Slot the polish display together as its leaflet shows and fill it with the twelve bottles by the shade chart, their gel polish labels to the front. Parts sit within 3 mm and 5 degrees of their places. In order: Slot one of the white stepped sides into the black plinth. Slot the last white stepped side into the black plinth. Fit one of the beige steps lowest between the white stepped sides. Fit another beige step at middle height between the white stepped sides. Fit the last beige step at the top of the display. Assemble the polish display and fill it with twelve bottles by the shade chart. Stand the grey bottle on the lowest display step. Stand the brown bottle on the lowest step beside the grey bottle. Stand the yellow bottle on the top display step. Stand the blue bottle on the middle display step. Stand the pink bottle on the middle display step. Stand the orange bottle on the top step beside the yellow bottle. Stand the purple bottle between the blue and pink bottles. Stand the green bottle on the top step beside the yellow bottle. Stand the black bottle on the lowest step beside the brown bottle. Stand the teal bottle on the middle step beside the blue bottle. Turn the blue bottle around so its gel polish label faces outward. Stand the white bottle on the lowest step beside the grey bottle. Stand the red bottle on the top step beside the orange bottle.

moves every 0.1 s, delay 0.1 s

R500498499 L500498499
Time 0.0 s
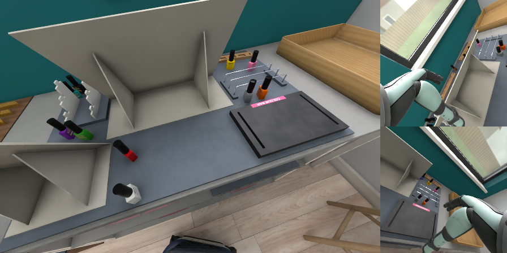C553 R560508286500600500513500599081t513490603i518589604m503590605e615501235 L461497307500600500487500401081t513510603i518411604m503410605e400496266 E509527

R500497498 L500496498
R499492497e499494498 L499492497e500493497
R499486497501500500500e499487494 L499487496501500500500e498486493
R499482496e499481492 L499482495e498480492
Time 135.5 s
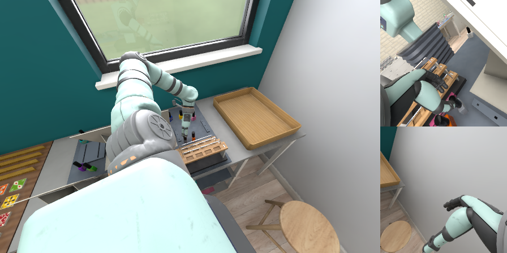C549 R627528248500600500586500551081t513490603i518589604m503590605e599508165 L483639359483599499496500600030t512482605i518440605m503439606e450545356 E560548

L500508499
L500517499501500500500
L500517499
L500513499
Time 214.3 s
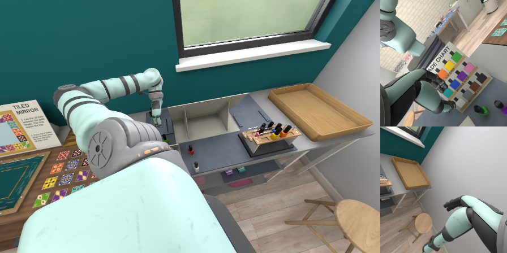C549 R628528248500600500586500551081t513490603i518589604m503590605e599508165 L450616358501600500486501599030t512482605i518440605m503439605e408557325 E560548

L470537513
L481543507e506537497
L490538503
L497528500
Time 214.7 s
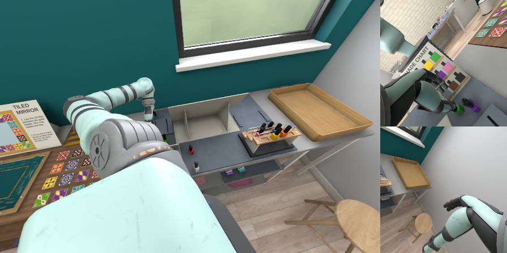C549 R628528248500600500586500551081t513490603i518589604m503590605e599508165 L439631363501600499486501599030t512482605i518440605m503439605e410567325 E560548

L499514498
L499504498
L500500499
hold
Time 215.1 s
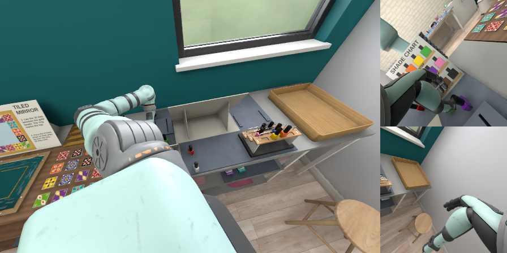C549 R628528248500600500586500551081t513490603i518589604m503590605e599508165 L438639363500600500487500599030t512482605i518440605m503439605e411573324 E560548

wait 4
L500498498
hold
L500498498
hold
hold
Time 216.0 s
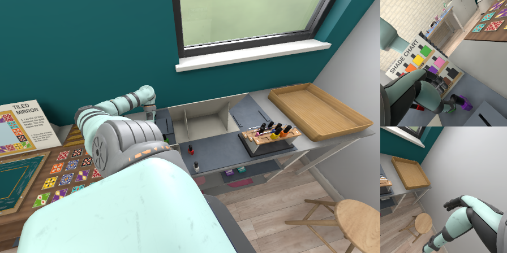C549 R628528248500600500586500551081t513490603i518589604m503590605e599508165 L439639363500600500487500599030t512482605i518440605m503439605e411573324 E560548

L501507499
L501517499
L500517499
L500512498
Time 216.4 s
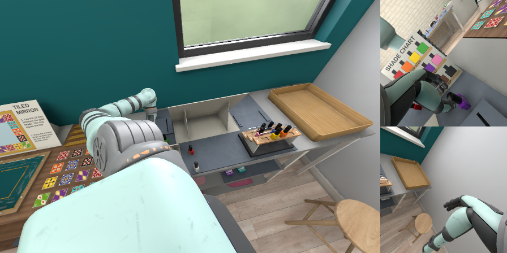C549 R628528248500600500586500551081t513490603i518589604m503590605e599508165 L439644363500600500487500599030t512482605i518440605m503439605e413577324 E560548

L500507499
L499502499
hold
L500498498
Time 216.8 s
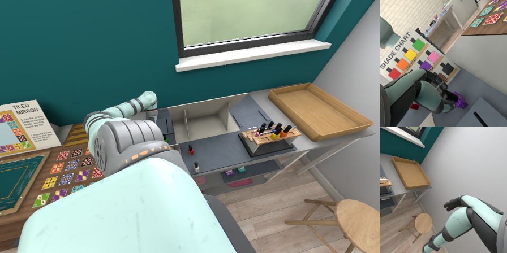C549 R628528248500600500586500551081t513490603i518589604m503590605e599508165 L439648363500600500487500599030t512482605i518440605m503439605e414580324 E560548

hold
hold
Lt501492500i500506500m500506500
Lt501491500i500510500m500510500
hold
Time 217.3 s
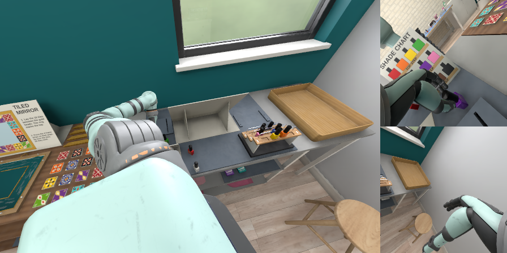C549 R628528248500600500586500551081t513490603i518589604m503590605e599508165 L439648363500600500487500599028t513481605i518441605m503440605e414580324 E560548

hold
Lt500496499i499504500
Lt501494498i499506499
Lt501491497i499508498m501502499
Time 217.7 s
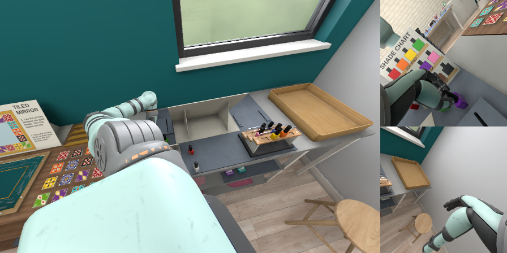C549 R628528248500600500586500551081t513490603i518589604m503590605e599508165 L439648363500600500487500599014t513475605i518448606m503449606e414580324 E560548

Lt501490497i499509498m501503499
Lt501488497i499510497m501504499
Lt501487497i500511496m501505499
hold
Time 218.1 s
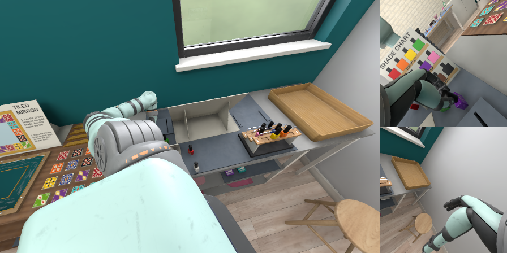C549 R628528248500600500586500551081t513490603i518589604m503590605e599508165 L439648363500600500487500599012t513475605i517450606m504450606e414580324 E560548

hold
L500487499500497500500
L501473498500494500500
L506461494500489500500
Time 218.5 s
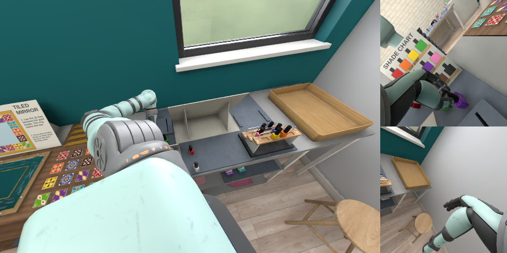C549 R628528248500600500586500551081t513490603i518589604m503590605e599508165 L439642363500600500482500598012t513475605i519451606m505450606e412575323 E560548

L512454490500482500500e484471493
L521456484499478499500
L530464479499475499500
L537474476499473499500
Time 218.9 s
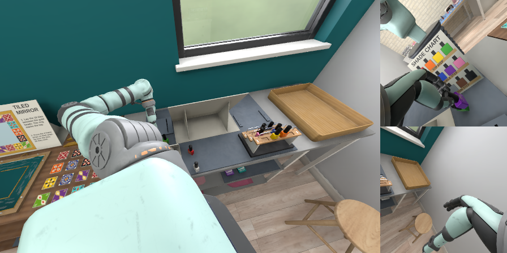C549 R628528248500600500586500551081t513490603i518589604m503590605e599508165 L447626358500600501457499590012t513475605i519451606m505450606e407566320 E560548

L542482474499472499500
L546487475499470499500
L548489478500469498500
L550489482500470498500
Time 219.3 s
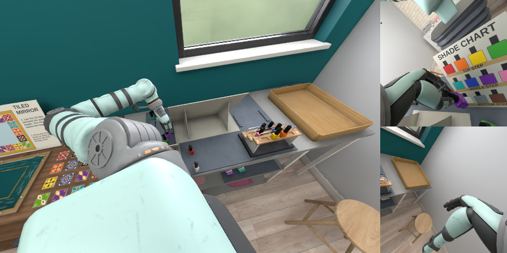C549 R628528248500600500586500551081t513490603i518589604m503590605e599508165 L468619347499600501419499559012t513475605i519451606m505450606e402567312 E560548

L551488487500470498500e504513500
L552489493500470498500
L553489497500471498500
L553488500500473498500
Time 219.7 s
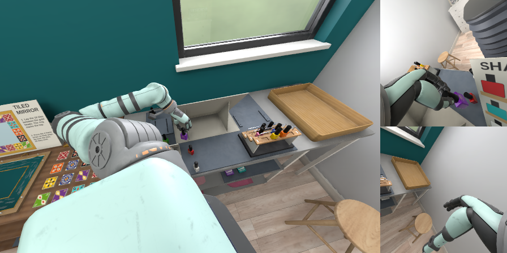C549 R628528248500600500586500551081t513490603i518589604m503590605e599508165 L488615344499600500403499524012t513475605i519451606m505450606e404570314 E560548

L553488503500474498500e523500535
L553488504501476498500e531499540
L553488504501480498500e538492544
L553488503500488498500e544489544
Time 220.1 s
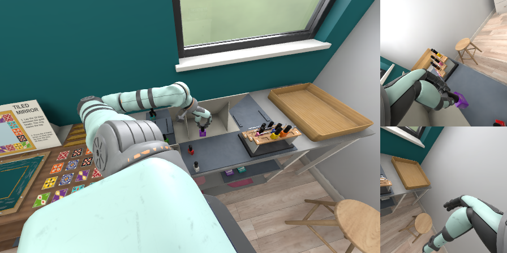C549 R627528248500600500586500551081t513490603i518589604m503590605e599508165 L511611346500600500401500487012t513475605i519451606m505450606e414568330 E560548

L553488504500494499500e549489541
L552488505501497499500e551496534
L551487505e552504527
L551487505e553515520
